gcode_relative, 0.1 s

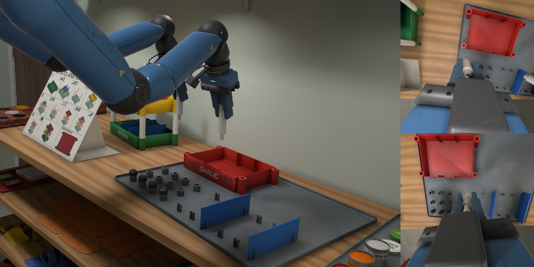R 717 -110 255, 34 4 -94, 11 -99 -1, 21. L 760 120 256, 33 -4 -94, -10 -100 1, 23. Base. Camera -176 -911 527, 68 68 -27, 72 -70 6

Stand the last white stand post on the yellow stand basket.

T1 G91 G1 X1.9 Y-5.3 Z10.2 A0.0 B0.0 C0.0 S0.0
T2 G91 G1 X4.2 Y4.4 Z10.5 A0.0 B-0.2 C0.0 S0.4
